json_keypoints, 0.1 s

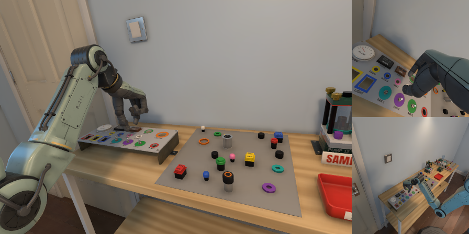R 508 250 96, 1 1 -100, 92 40 1, 20, tips 19 23 148, 22 72 147, 8 53 89, -13 49 79. Camera 244 -344 333, 57 74 -35, 76 -64 -12
{"arm": {"points": [506.4, 249.6, 215.8, 489.2, 242.4, 95.6, 526.1, 258.3, 96.1], "thumb": [19.2, 23.2, 148.4], "index": [21.6, 72.3, 147.1], "middle": [8.3, 52.5, 89.1], "ring": [-13.4, 48.7, 79.3]}}

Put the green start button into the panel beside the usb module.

{"arm": {"points": [520.7, 204.3, 223.7, 499.0, 194.8, 103.8, 542.4, 213.5, 103.7], "thumb": [19.3, 22.8, 148.5], "index": [19.5, 87.3, 149.1], "middle": [8.2, 52.7, 88.7], "ring": [-13.4, 48.7, 79.4]}}
